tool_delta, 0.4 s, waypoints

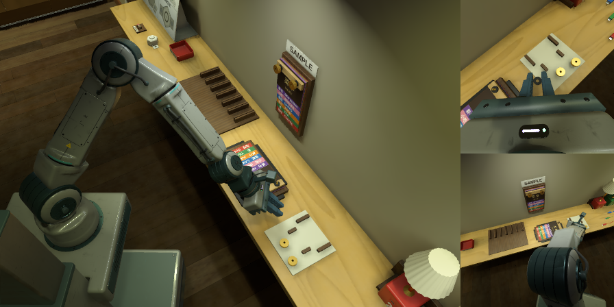R 124 904 502, 65 75 -12, -17 -1 -98, 17. Base. Camera 984, -1 79 61, 100 1 0

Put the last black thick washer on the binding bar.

R449446471522500475483 B500500500
